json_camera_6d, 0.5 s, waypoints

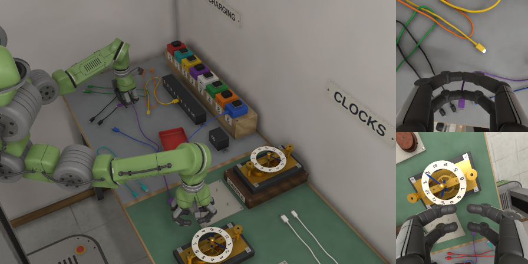R -13 251 1245, 0 73 68, -98 12 -12, 16, tips 18 -16 130, 18 16 130, -18 16 131, -18 -16 131. L -286 -118 1764, 3 72 69, 61 53 -58, 0, tips 18 5 131, 18 -5 132, -18 -7 130, -18 8 130. Base. Camera 1966, -1 -74 -68
{"right": {"position": [-0.013, 0.251, 1.245], "rotation": [0.174, 0.668, -0.724, -0.985, 0.121, -0.125], "gripper": 0.016, "thumb": [0.018, -0.016, 0.130], "index": [0.018, 0.016, 0.130], "middle": [-0.018, 0.016, 0.131], "ring": [-0.018, -0.016, 0.131]}, "left": {"position": [-0.286, -0.118, 1.764], "rotation": [0.792, -0.439, 0.424, 0.610, 0.535, -0.585], "gripper": 0.000, "thumb": [0.018, 0.005, 0.131], "index": [0.018, -0.005, 0.132], "middle": [-0.018, -0.007, 0.130], "ring": [-0.018, 0.008, 0.130]}, "base": [0.000, 0.000, 0.000]}

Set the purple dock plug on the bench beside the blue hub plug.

{"right": {"position": [-0.014, 0.251, 1.244], "rotation": [0.174, 0.668, -0.724, -0.985, 0.122, -0.124], "gripper": 0.016, "thumb": [0.018, -0.016, 0.131], "index": [0.018, 0.016, 0.131], "middle": [-0.018, 0.017, 0.131], "ring": [-0.018, -0.016, 0.131]}, "left": {"position": [-0.296, -0.069, 1.790], "rotation": [0.819, -0.449, 0.356, 0.569, 0.557, -0.605], "gripper": 0.000, "thumb": [0.018, -0.013, 0.116], "index": [0.018, 0.023, 0.108], "middle": [-0.018, 0.018, 0.109], "ring": [-0.018, -0.017, 0.110]}, "base": [0.000, 0.000, 0.000]}
